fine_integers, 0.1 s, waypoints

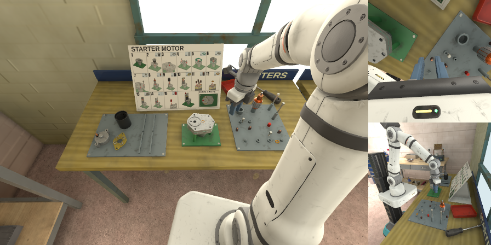R 486 68 106, 0 1 -100, 80 -60 0, 24. Camera -3 167 605, 60 14 -79, 23 -97 0
48648,6844,10628,-28085,-13956,-69,2365

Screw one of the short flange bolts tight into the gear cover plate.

51682,1587,6687,-25871,-17808,12,2365
